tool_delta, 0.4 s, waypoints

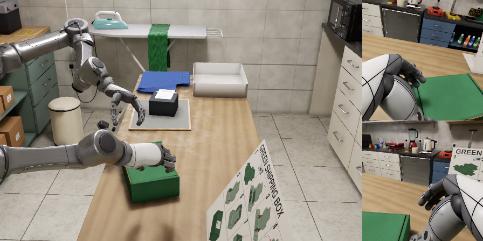R -75 625 983, 10 80 59, 98 -17 7, 58, tips 12 13 134, 25 87 135, 6 87 135, -11 88 131. L -185 622 1261, 13 74 -65, -95 -10 -30, 69, tips 12 -8 134, 25 -94 135, 7 -93 135, -11 -95 132. Base. Camera 792, 0 44 90, 100 -1 0

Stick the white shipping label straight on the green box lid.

R499500500500500500501t500500500i500500500r500500500 L500499501500500500499t500500500i500500500m500500500r500500500 B544601410
